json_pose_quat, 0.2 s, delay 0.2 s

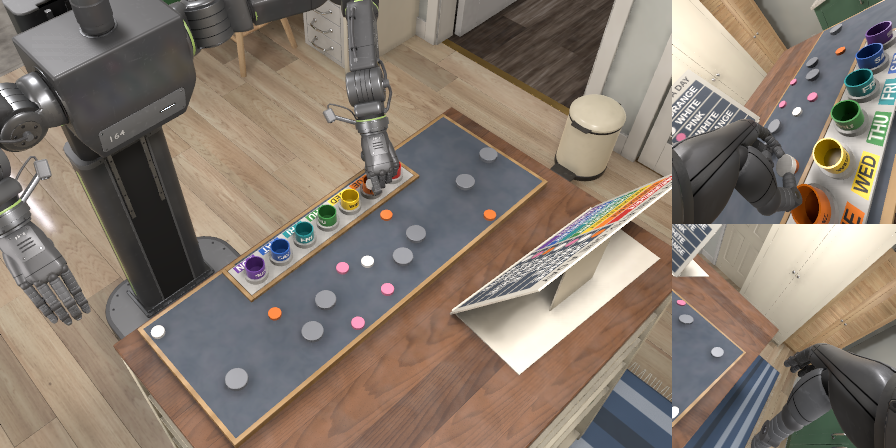R 472 -317 311, 0 0 -100, 100 0 0, 81, tips 13 -10 103, 18 89 104, 3 90 105, -11 90 102, -24 88 86. L 488 280 80, 1 0 -100, -89 46 -1, 11, tips 14 -22 90, 15 -55 92, 5 -37 56, -8 -35 50, -18 -34 45. Camera 1142 -370 1106, -48 40 -78, 67 74 -3
{"right": {"position": [0.472, -0.317, 0.311], "rotation": [0.001, -0.707, -0.707, 0.000], "gripper": 0.081, "thumb": [0.013, -0.010, 0.103], "index": [0.018, 0.089, 0.104], "middle": [0.003, 0.090, 0.105], "ring": [-0.011, 0.090, 0.102], "little": [-0.024, 0.088, 0.086]}, "left": {"position": [0.488, 0.280, 0.080], "rotation": [0.002, -0.519, 0.855, -0.002], "gripper": 0.011, "thumb": [0.014, -0.022, 0.090], "index": [0.015, -0.055, 0.092], "middle": [0.005, -0.037, 0.056], "ring": [-0.008, -0.035, 0.050], "little": [-0.018, -0.034, 0.045]}}

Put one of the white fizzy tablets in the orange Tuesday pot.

{"right": {"rotation": [0.001, -0.708, -0.707, 0.000]}, "left": {"position": [0.463, 0.304, 0.061], "rotation": [-0.001, -0.518, 0.856, 0.000], "gripper": 0.008, "thumb": [0.014, -0.023, 0.089], "index": [0.015, -0.051, 0.090], "middle": [0.005, -0.036, 0.057]}}
